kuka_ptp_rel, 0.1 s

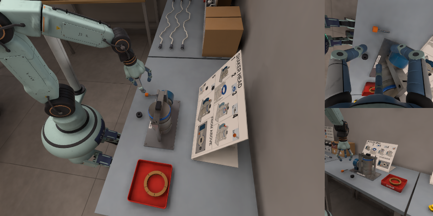R joints -22 -11 125 -5 47 41, 320 125 141, 14 5 -99, 95 -28 12, 62, tips 0 -39 146, 34 20 146, -34 20 147. Torso joints 181. Camera 506 -439 731, -11 58 -81, 99 6 -9

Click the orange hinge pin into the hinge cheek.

PTP_REL {A1 -1.40, A2 2.40, A3 -0.78, A4 -0.09, A5 0.47, A6 -1.73}
GRIP(62.0)
